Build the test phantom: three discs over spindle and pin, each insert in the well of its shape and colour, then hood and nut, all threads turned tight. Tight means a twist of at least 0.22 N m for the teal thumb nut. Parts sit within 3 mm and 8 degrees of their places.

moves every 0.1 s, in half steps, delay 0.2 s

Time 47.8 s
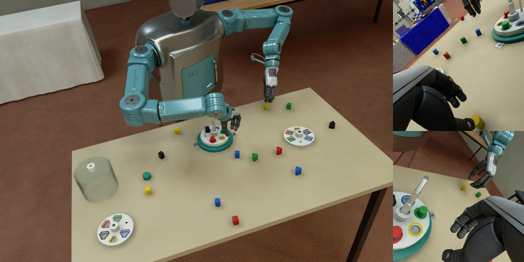C539 R508710498500600501562499579030t515525624i524569625m507569626e425664481 L555720564487599499495500600030t515475624i524430625m506430626e587664656

R483512440498522498500 L498522502500502502500
R477516422496528496500 L498520500
R476520410496534496500 L498512500
R474520405494536496500 L500506500
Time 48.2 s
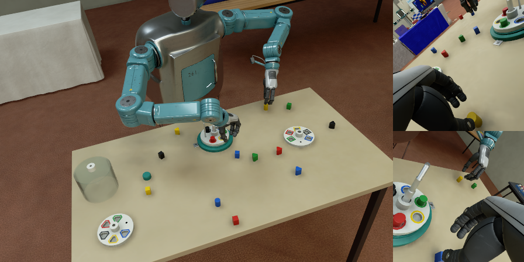C539 R506712489502600500570499571030t515525624i524569625m507569626e422664481 L555723564486599499495500600030t515475624i524430625m506430626e587665656

R474520403494536498500e470498503
R474522403494534498500e480498502
R476520404494534498500e486500502
R474520405494536498500
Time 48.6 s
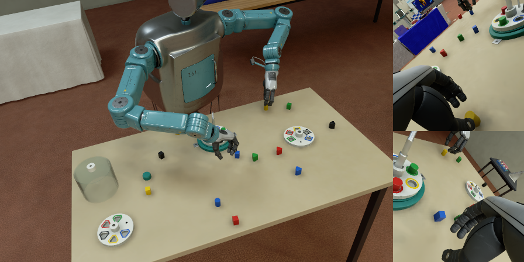C539 R500717466504600495588499548030t515525624i524569625m507569626e414665482 L555725564486599499495500600030t515475624i524430625m506430626e587666656

R474520403494536498500
R476520406494536498500
R478520408492534500500
R478518414492532500500
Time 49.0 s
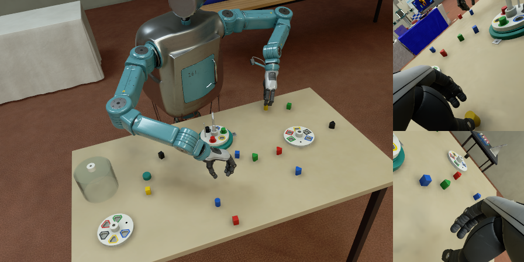C539 R495721446503600491597499524030t515525624i524569625m507569626e413666482 L555724564486599499495500600030t515475624i524430625m506430626e587666656

R483514432494524500500
R489510454496516500500
R494504478498510500500
R498502492
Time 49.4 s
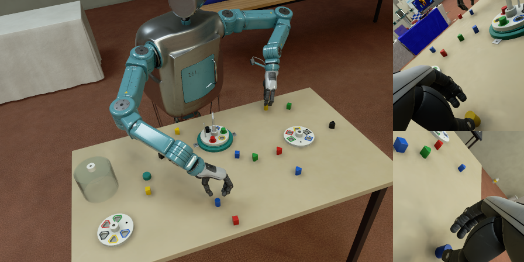C539 R491724432501599487600500507030t515525624i524569625m507569626e415668482 L555724564486599499495500600030t515475624i524430625m506430626e587666656

hold
hold
L500506500
L500514500
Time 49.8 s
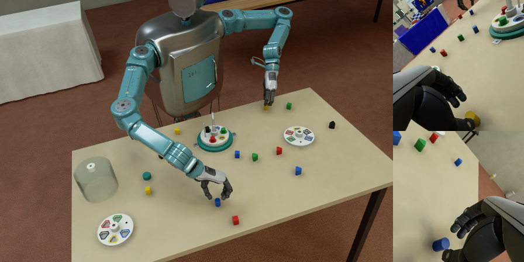C539 R491725430501599487600500504030t515525624i524569625m507569626e416668482 L555725564486599499495500600030t515475624i524430625m506430626e587666656

L500522500
L500526500
L500524500
L500520500
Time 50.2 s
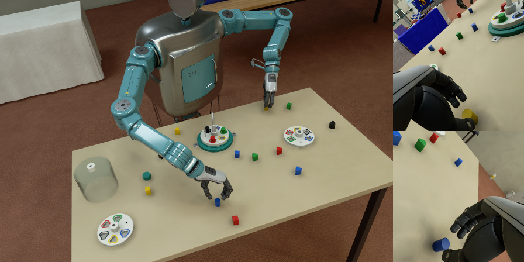C539 R491725430501599487600500504030t515525624i524569625m507569626e416668482 L555729564486599499495500600030t515475624i524430625m506430626e586668656

hold
hold
hold
Lt500496500i500505500m501506500
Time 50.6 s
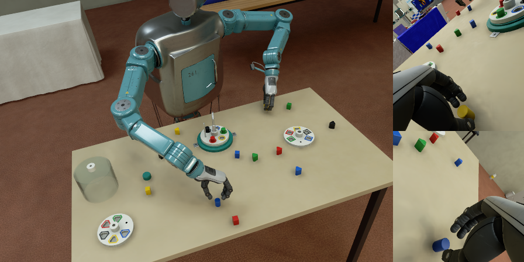C539 R491725430501599487600500504030t515525624i524569625m507569626e416668482 L555731564486599499495500600030t515475624i524430625m506430626e586669655

hold
Lt500496500i500505500m500506500
Lt500496500i500505500m500505500
Li500504500
Lt500496500
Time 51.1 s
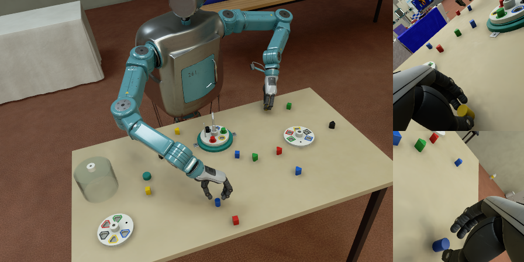C539 R491725430501599487600500504030t515525624i524569625m507569626e416668482 L555731564486599499495500600019t515471624i524437625m506438626e586669656

Lt500496499i500502499m500503498
Lt500492497i499504498m499505497
Lt500490496i499505498m499506497
L500498500t501489497
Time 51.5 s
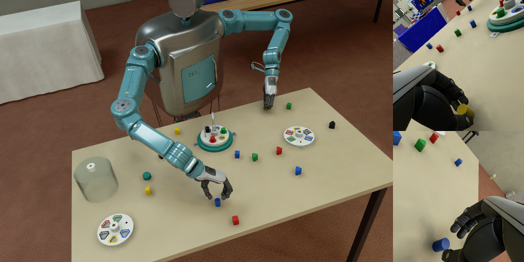C539 R491725430501599487600500504030t515525624i524569625m507569626e416668482 L555731564486599499495500600014t516468624i524440625m506440625e586669656

L498482498500502500500t501489497m500506498
L492464492500506500500i499505499
L472450473500514500500t501488497m500507498
L451448451500518500500i499506498m500508497
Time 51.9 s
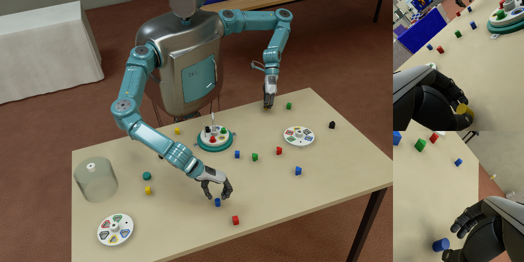C539 R491725430501599487600500504030t515525624i524569625m507569626e416668482 L554727564486599499497500600013t516467624i523440625m506440625e587668655

R500500500 L433456435500522500500t500487496i499507498e516500402
L427468427500522500500t500488496i499506498e510502388
L423478425500522500500t500490497i499505499m499506498e500504382
L421482424500522500500t500491497i500504499
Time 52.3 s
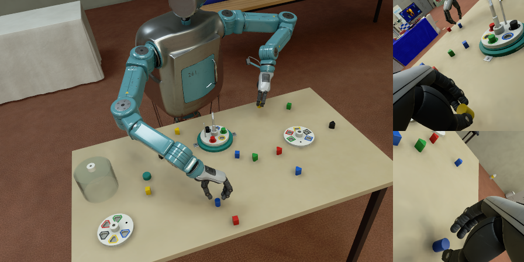C539 R491725430501599487600500504030t515525624i524569625m507569626e416668482 L542718551486599502512500599013t516468624i523440625m507440625e589668637

L421484424500522500500t500492498
L421484424500522500500t500493498i500503499m500505498
L423484423498522500500
L423484423498522500500t500494498i499502499m500504498
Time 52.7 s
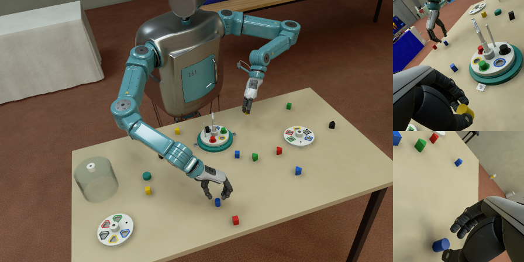C539 R491725430501599486600500504030t515525624i524569625m507569626e416668482 L525715535487599505528499596013t516468624i524441625m506440626e586669612

L421488424498524500500e450492401
L421496424500524502500t500494499e444492407
L427512429500522502500t500491498i499503499m500505498
L437532439498520500500t500489497i499504499m500506498
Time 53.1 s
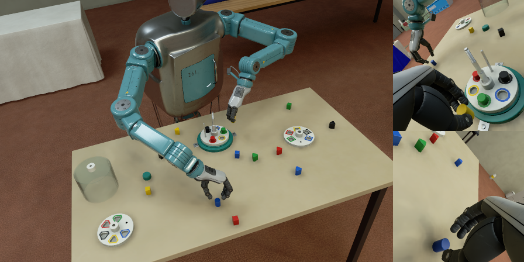C539 R491725430501599486600500504030t515525624i524569625m507569626e416668482 L511713521488599506542499591013t515468624i524440625m506440625e578668596

L461542459498514500500
L482542482498510500500t500491497
L496526494t500492498i500503499m500505498
L500510498t500493498
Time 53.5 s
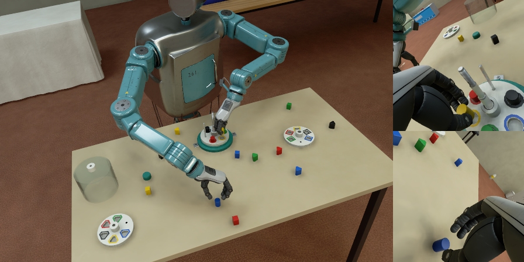C539 R491725430501599487600500504030t515525624i524569625m507569626e416668482 L499720510488599508554499584013t515468624i523440625m506440626e566672581

hold
Lt500494498i499502499m500504498
hold
R502508500 L502504502496500498500
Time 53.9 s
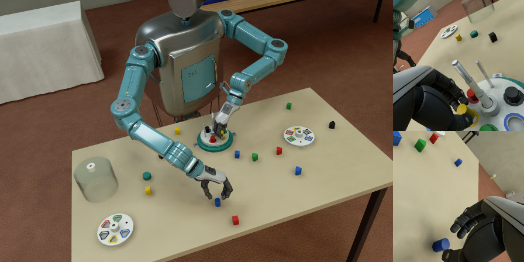C539 R491724430501599487600500504030t515525624i524569625m507569626e416668482 L499721510488599508555500584013t515468624i524441625m507440626e565673581

R504516500498498500500 L502508502492500496500t500491498i500503500m499505498
R504522500 L502510502494500496500t500488497i500505499m499507497
R502524500 L500508502496500498500t500487496
R500522500 L500510500t500488497
